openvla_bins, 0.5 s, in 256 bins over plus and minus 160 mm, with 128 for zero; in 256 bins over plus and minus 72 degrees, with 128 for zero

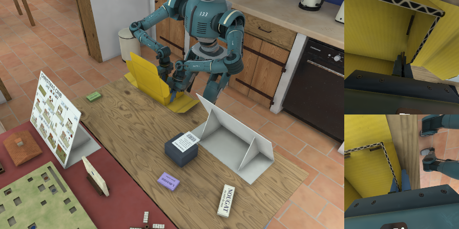R -47 -215 1671, -1 73 69, 71 -48 52, 3. L -6 -90 1523, -29 86 41, 71 48 -51, 3. Base. Camera 1816, 0 -72 -69

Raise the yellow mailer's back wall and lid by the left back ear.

128 115 115 128 128 128 70 128 128 128 128 128 128 0 128 128 128
